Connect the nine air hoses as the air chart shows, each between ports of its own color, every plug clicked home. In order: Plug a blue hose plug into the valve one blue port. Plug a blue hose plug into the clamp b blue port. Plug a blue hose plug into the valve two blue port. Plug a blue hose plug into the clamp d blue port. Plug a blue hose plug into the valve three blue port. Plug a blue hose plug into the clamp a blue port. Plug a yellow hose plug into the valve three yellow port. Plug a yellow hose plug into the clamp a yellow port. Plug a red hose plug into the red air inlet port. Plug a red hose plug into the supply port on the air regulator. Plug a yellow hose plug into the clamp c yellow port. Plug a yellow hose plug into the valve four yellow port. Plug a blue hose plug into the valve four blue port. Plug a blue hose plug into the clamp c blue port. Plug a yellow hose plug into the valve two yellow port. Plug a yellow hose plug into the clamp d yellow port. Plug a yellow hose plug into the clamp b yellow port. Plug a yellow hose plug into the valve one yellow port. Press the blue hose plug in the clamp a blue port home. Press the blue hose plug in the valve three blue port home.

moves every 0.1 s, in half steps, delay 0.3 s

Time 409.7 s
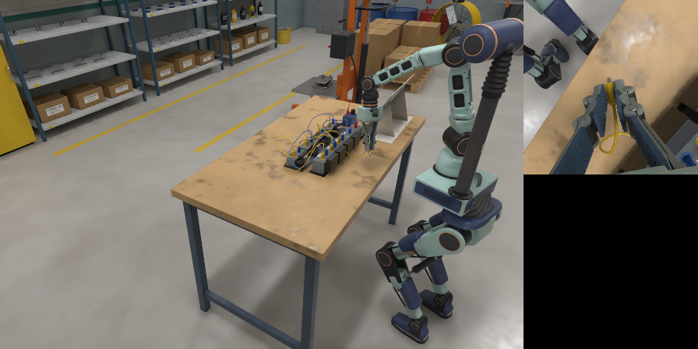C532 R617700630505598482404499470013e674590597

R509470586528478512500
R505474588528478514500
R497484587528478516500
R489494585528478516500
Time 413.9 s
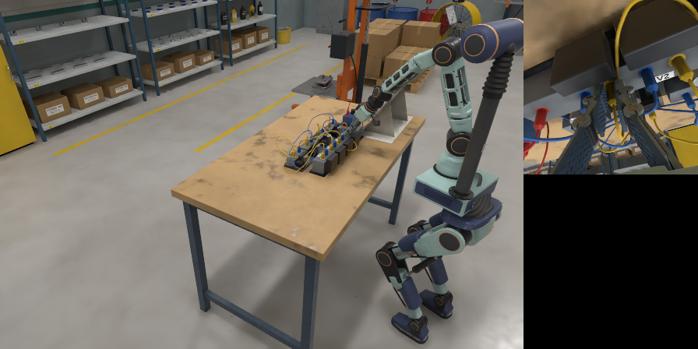C532 R606710685463585536430500429013e671592607

hold
R500500500
hold
hold
hold
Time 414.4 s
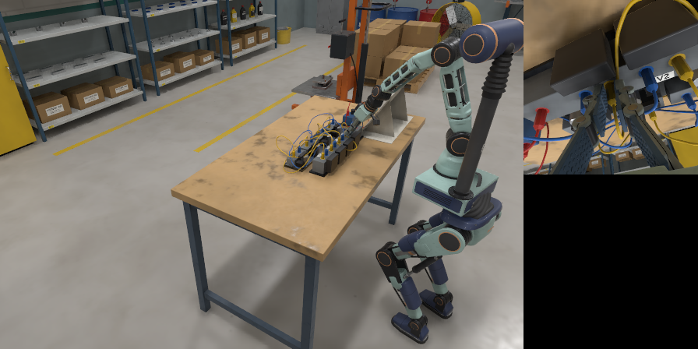C532 R606710685463586536430500429013e670592607

R500500500500500500514
R500500500500500500513
hold
hold
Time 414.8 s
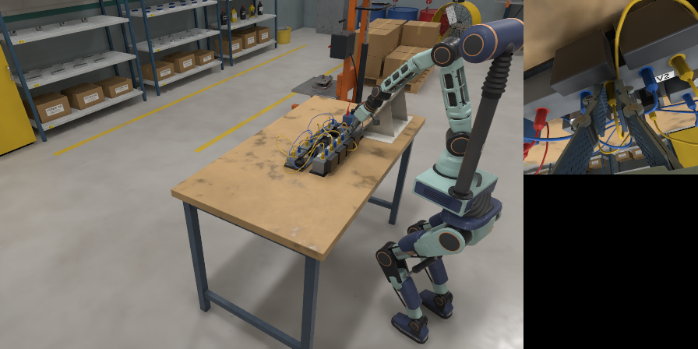C532 R606710685463586536430500429013e670592607

R500498500
R500488498498500498500
R503474494
R508452489
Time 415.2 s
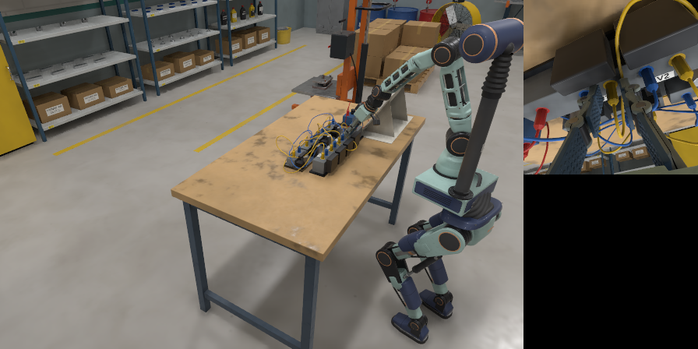C532 R606710686463586536430500429026e670592607

R514434486
R514426486
R513428494498500500500
R509436518498498498500
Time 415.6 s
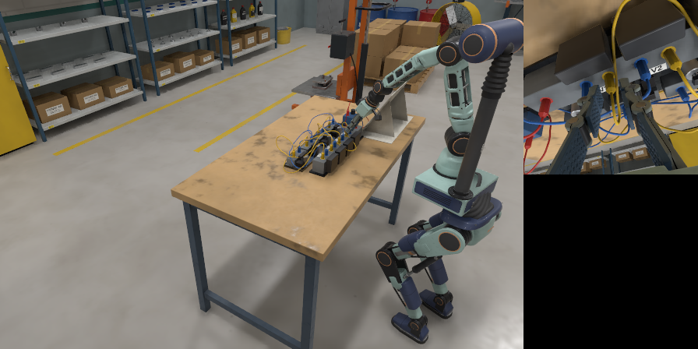C532 R607702684464586535430500429026e674590603

R503452545498496498500
R493474574496496497500
R487492595497496495500
R482508604497496495500
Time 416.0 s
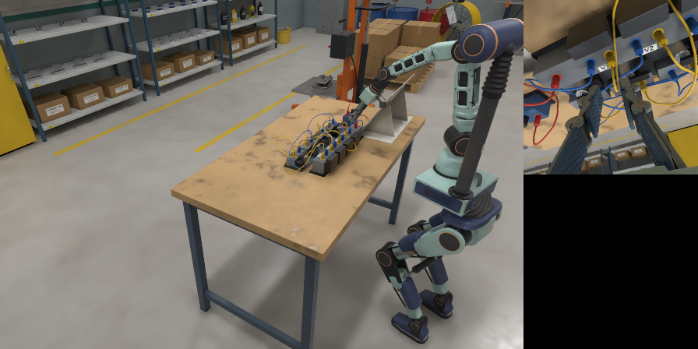C532 R610687685464587534431500428026e685588599

R482516602498496498500
R484524601498496498500
R483532597498496498500
R480546588498496498500
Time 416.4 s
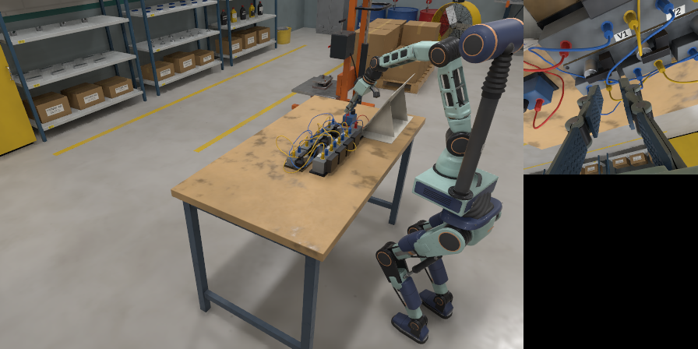C532 R607686706466589530433500426026e669593608

R482556576498498498500
R483562558500498498500e463552555
R486558538e472542536
R491540519502500500500
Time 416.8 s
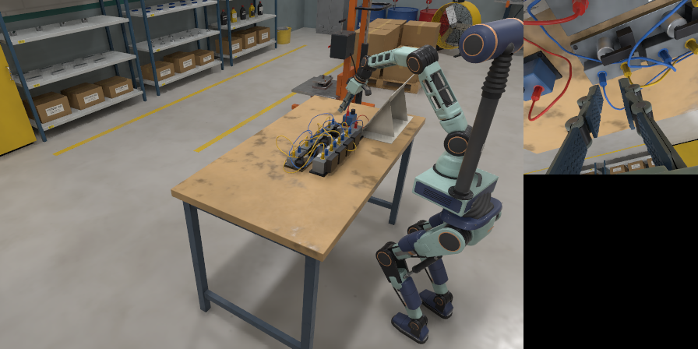C532 R603694726468591526436499423026e656604626

R495524507
R498510502
hold
hold
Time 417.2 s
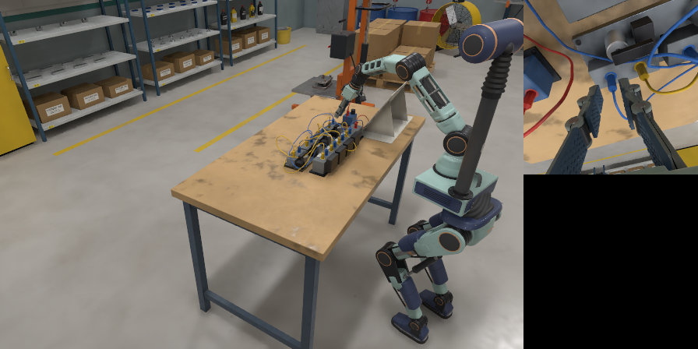C532 R600705733468591525437499423026e650614636

hold
R495508503
R491518505
R489526506502500500500
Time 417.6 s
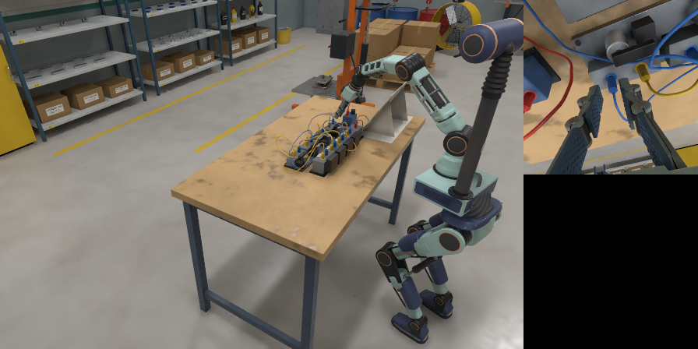C532 R600706733468591526436500423026e650614636

R489528508
R491526509502500502500
R493522507
R496514501
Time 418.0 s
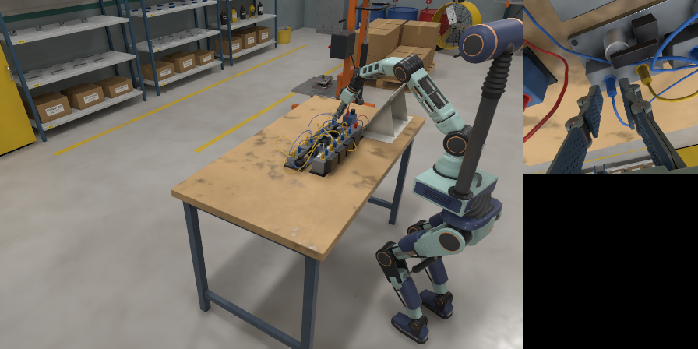C532 R598710734468591527436500423026e648616638

hold
hold
R502500500500500500474
hold
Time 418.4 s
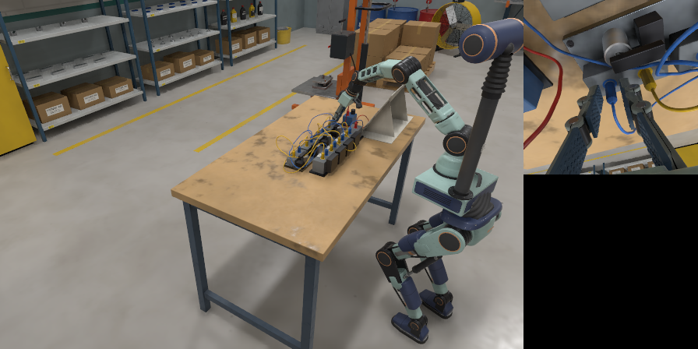C532 R597714736467590527436500423026e647619640

R500500500
hold
hold
hold
hold
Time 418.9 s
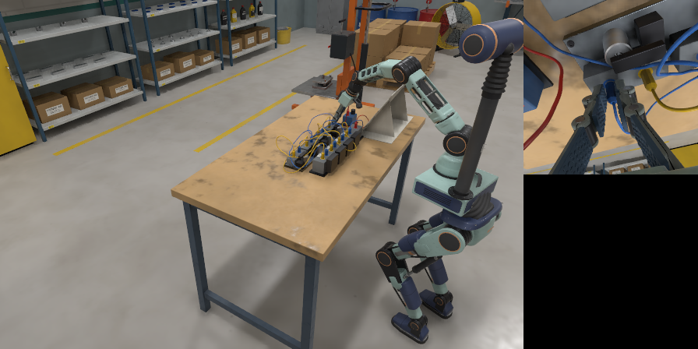C532 R597714736467590527436500423014e648619640

hold
R500502500
R500506500
R500510500
R500516500
R500520500
R500524500
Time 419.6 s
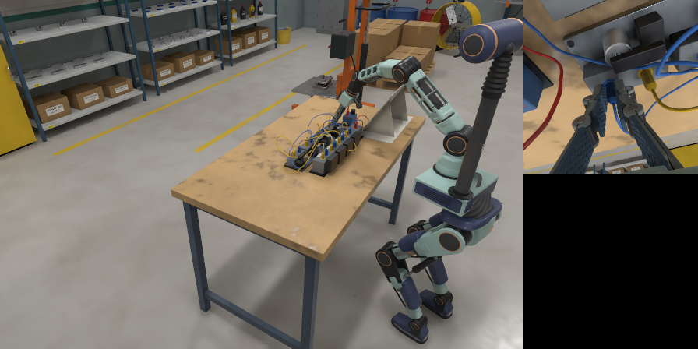C532 R597714736467590527436500423013e648619640

R498528500
R498532500
R498538500
R497506504500500500500
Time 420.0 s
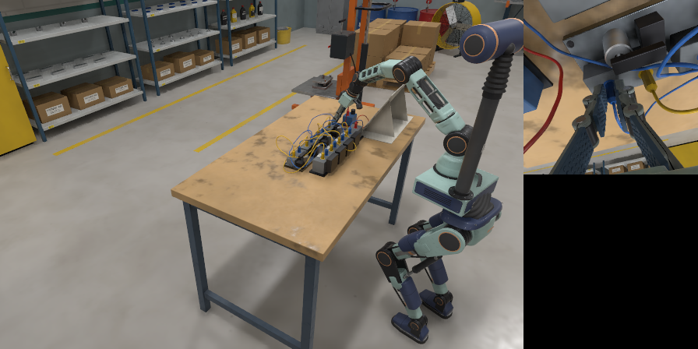C532 R597714736466590528436500423013e648618640

R498504502496500497500
hold
hold
hold
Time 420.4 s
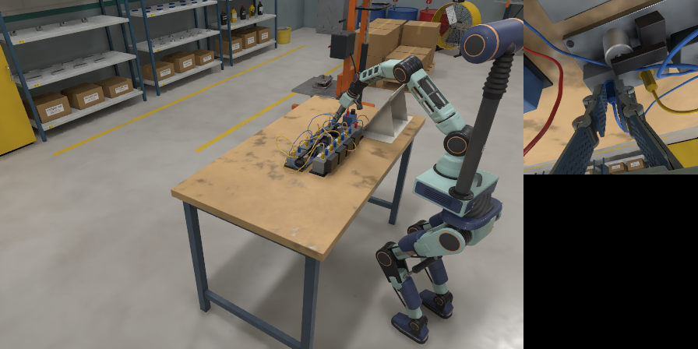C532 R597714736465589529436500423013e649618640

hold
hold
R500508500498500498500
R500514500
R500518498
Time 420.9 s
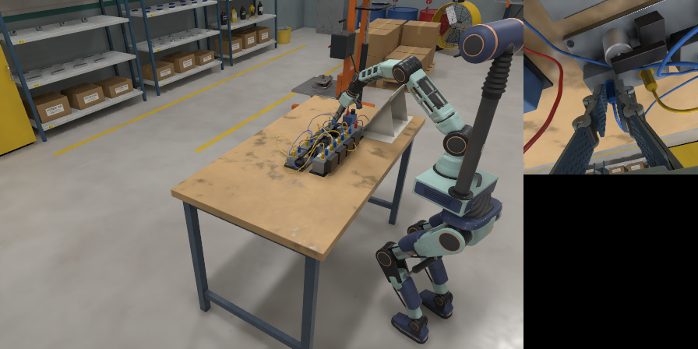C532 R597714736466590528436500423013e648618640

R500524498
R500528500
R500532500
R498538500
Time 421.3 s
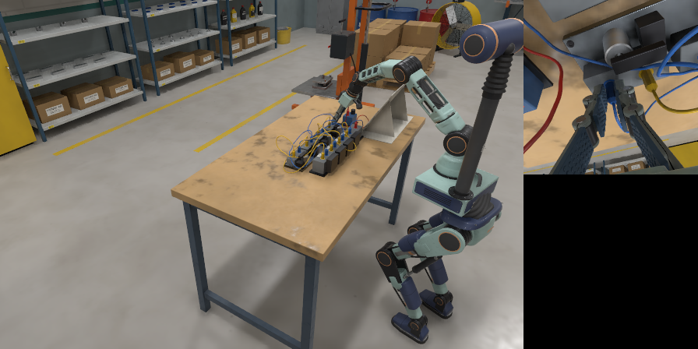C532 R597714736466590528436500423013e648618640

R498542500
R498548498
R500552498
R500554498
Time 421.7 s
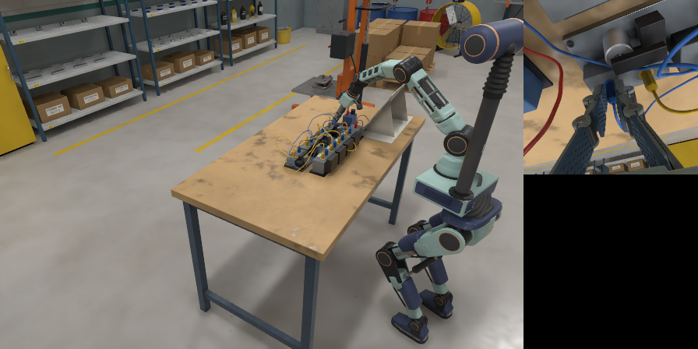C532 R597714736465589529436500423013e648618640

R500556498
R500552498
hold
hold
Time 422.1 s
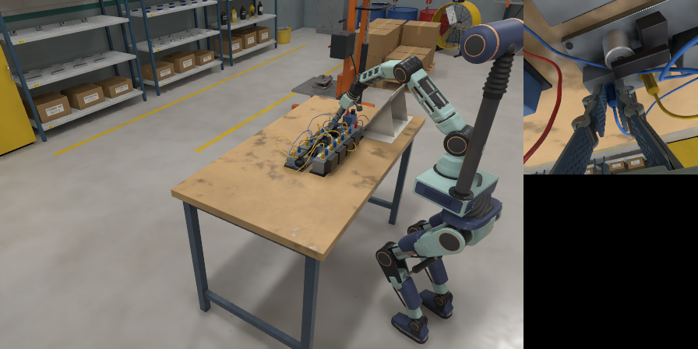C532 R597716736465589530436500423014e649618641

R497508506498500500500
hold
hold
hold
R500502502500500500500
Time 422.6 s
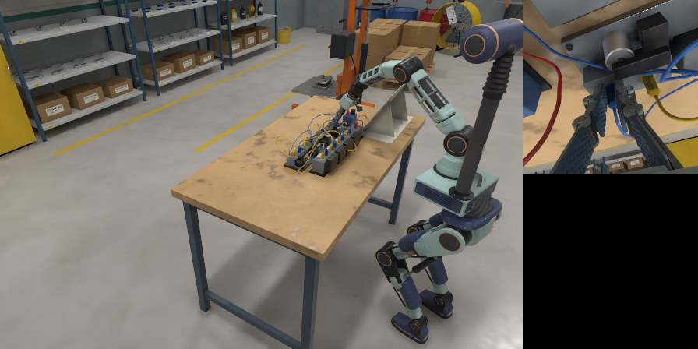C532 R597717736464589529436500423013e649618641

hold
hold
hold
R500500500
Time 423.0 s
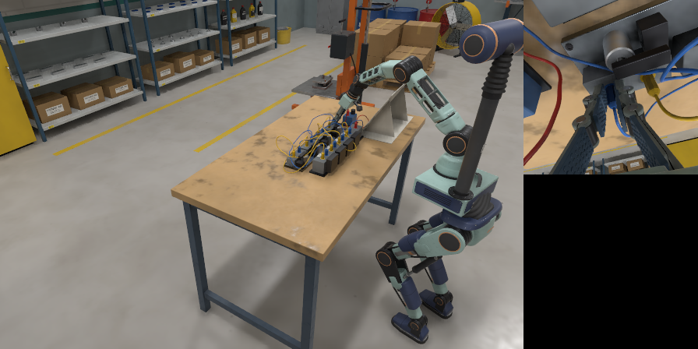C532 R597716736465589528436499423013e649618641

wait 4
R500500500500500500514
R500500500500500500513
hold
hold
R500506498499500496500
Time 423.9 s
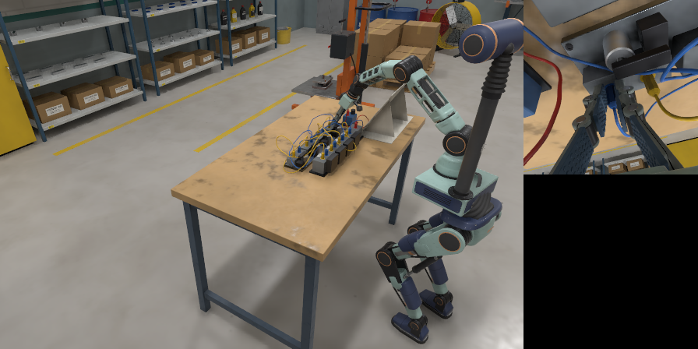C532 R597716736465589529436499423014e649618641

R503516496497500493500
R505500493
R512470490
R512438490
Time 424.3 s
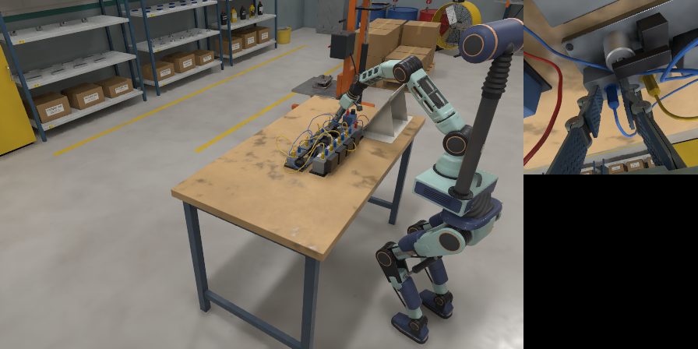C532 R597717736466590528436500423026e649618641

R512420490
R510424485
R510424475500496500500
R503438452500494500500
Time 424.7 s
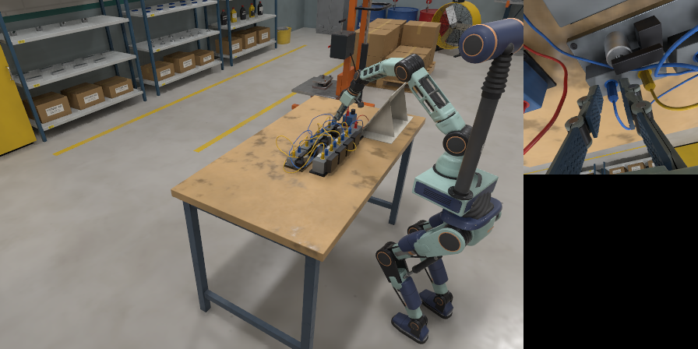C532 R599710734467590528436500423026e650615638

R499460425500492500500
R492480406500490502500
R490490397500490502500
R490496393500492500500e532464434
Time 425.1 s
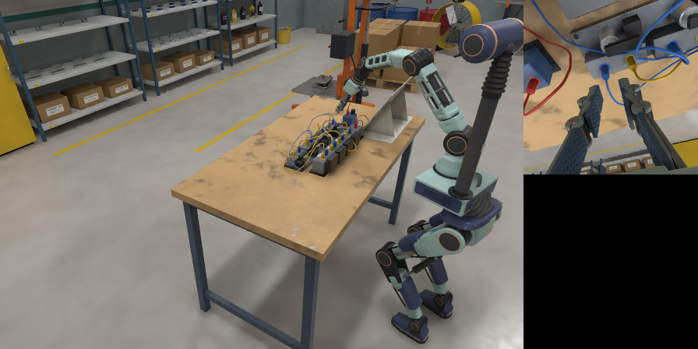C532 R601694728466590527438500421026e655607630

R488498393500492500500e534468436
R488498395498490502500
R488500395498490502500
R486502395500490500500
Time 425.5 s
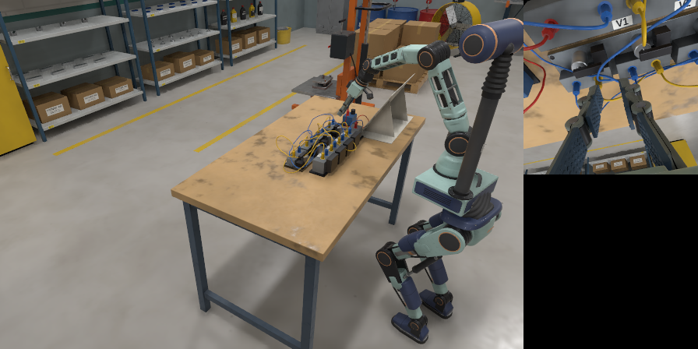C532 R599691705463589525444500417026e663597615

R484506392500488500500
R484514396498488502500
R483524402498490502500
R481536414498490500500
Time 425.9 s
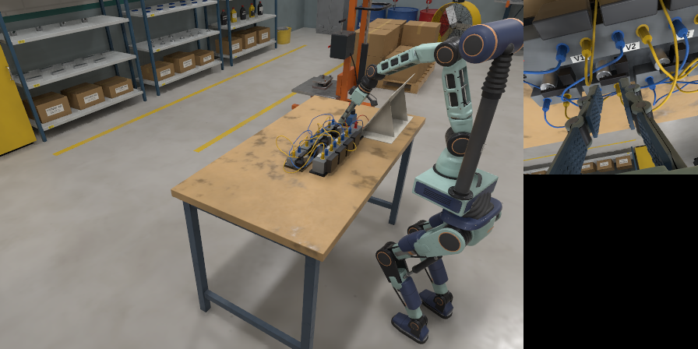C532 R596691682460589523450500414026e674591604

R481548436500492500500
R486546461500494500500
R491532482
R497518495
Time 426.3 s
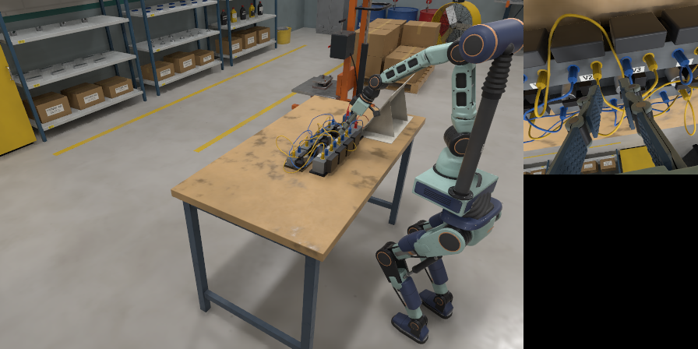C532 R592696660458588520457499410026e680589599

hold
hold
R500500500
hold
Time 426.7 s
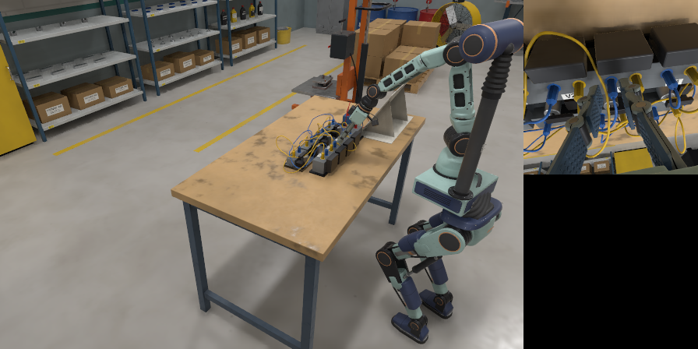C532 R590704655457588519459500409026e676589599

R498500500500500502492
R494496501503502507500
R494496501
R498498500502500502500
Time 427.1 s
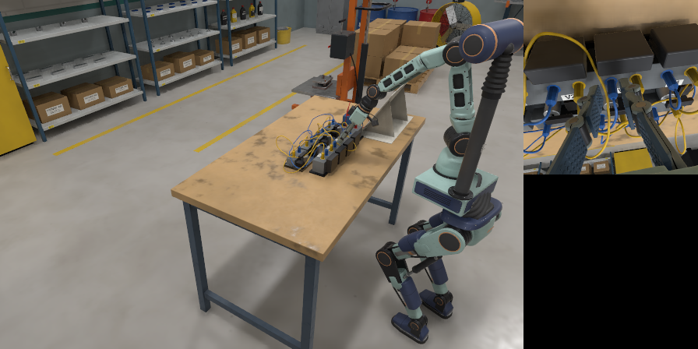C532 R590704655457588519459499409026e676590599

R498502502
R496506501
R495510503
R495510503
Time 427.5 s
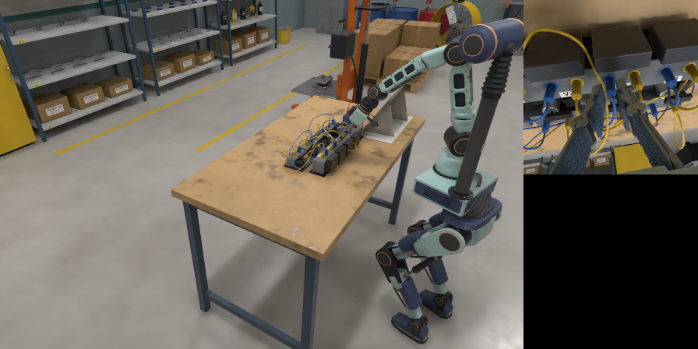C532 R589703655455587520459500409018e677589599

R496508501
R494510501
R493510503
R495510503
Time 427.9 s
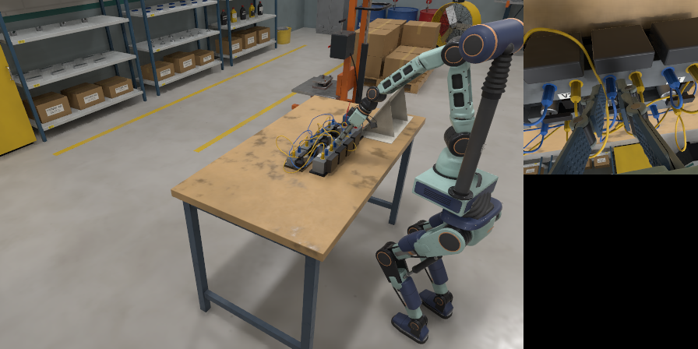C532 R588705656454587520458499409018e675590600

R496510501
R496510501
hold
hold
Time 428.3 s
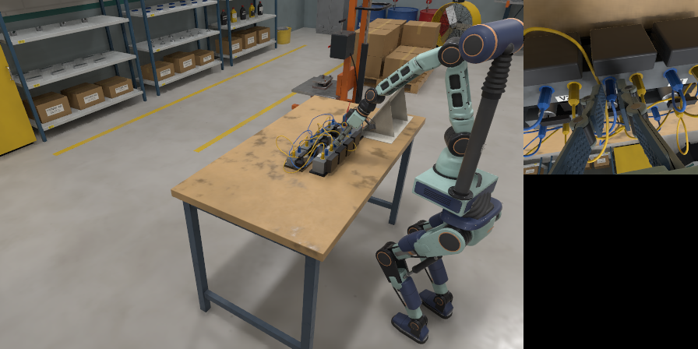C532 R587707656454587520458499409018e673591601

R500500500
hold
R500500500500500500482
hold
R502500500502500500500
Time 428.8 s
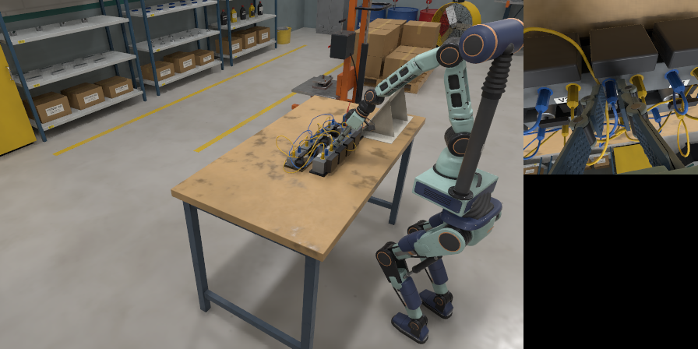C532 R586708656454587520459499409018e671591601

hold
hold
hold
hold
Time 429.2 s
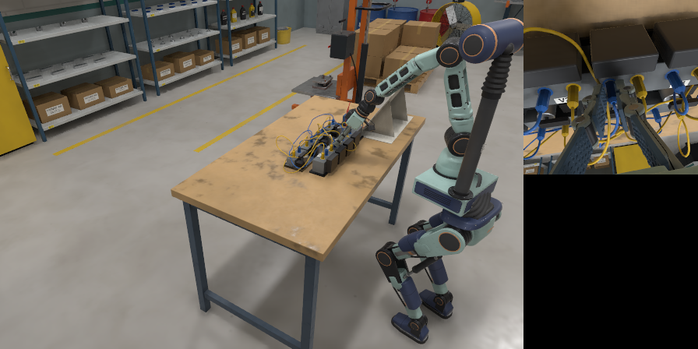C532 R587709656454587521459500409014e672591601

R502506502
R502510502
R502516502
R502520500
R500522500
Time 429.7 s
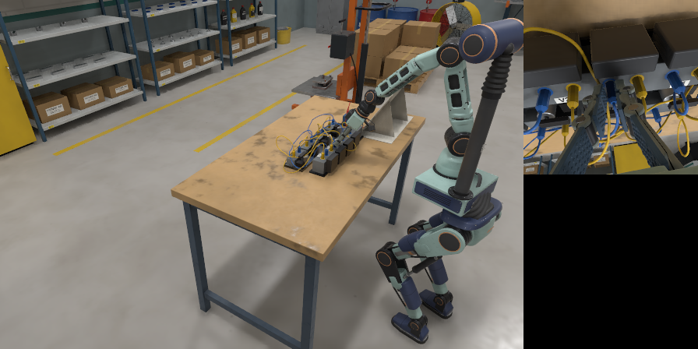C532 R587709656454586521459500409014e672591601

R500526500
R500532500
R498502502500500500500
R498502502497500495500
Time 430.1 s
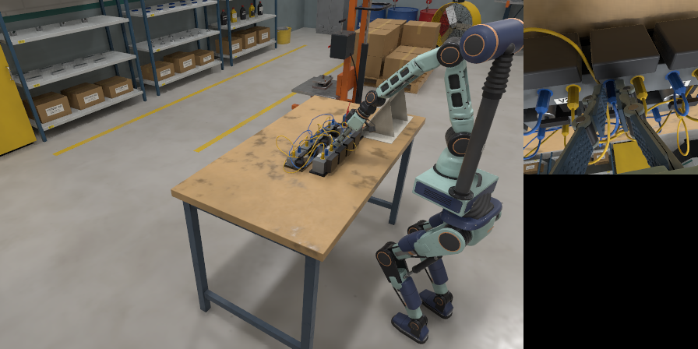C532 R587709656453585522458500409014e672591602

hold
hold
hold
hold
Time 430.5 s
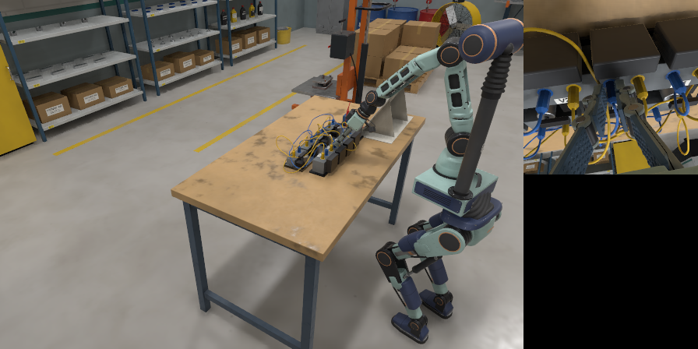C532 R587709657453586521459500409014e672591602

R500500500
hold
hold
hold
R500500500500500500515
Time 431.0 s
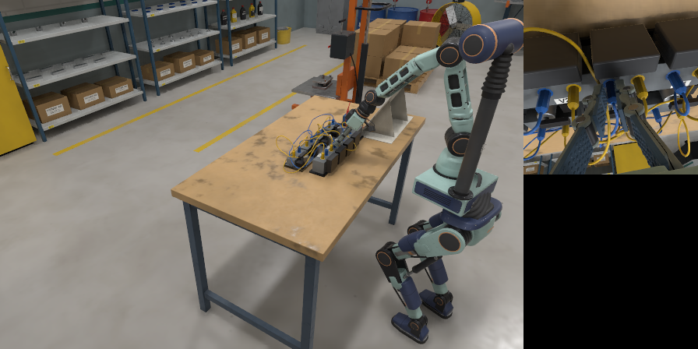C532 R587709657454586521458500409014e672591602

hold
hold
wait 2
R502494498
R507482497500500498500
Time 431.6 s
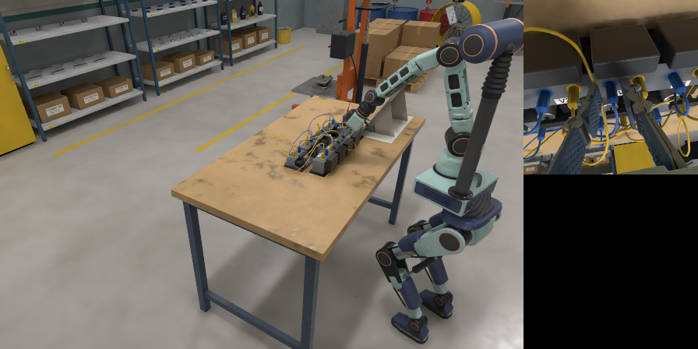C532 R587709657454586521458500409029e672591602

R513462494
R518444491
R522432489498500498500
R522426489497500493500
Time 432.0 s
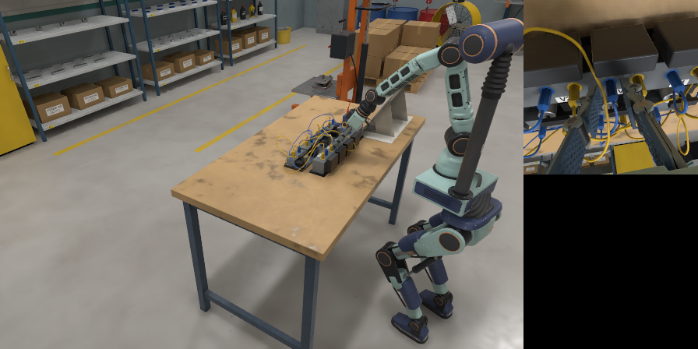C532 R587707656454586521458500409029e673590601

R529430482494500485500
R538434476490500476500
R550444467486500470500
R557452456485500465500
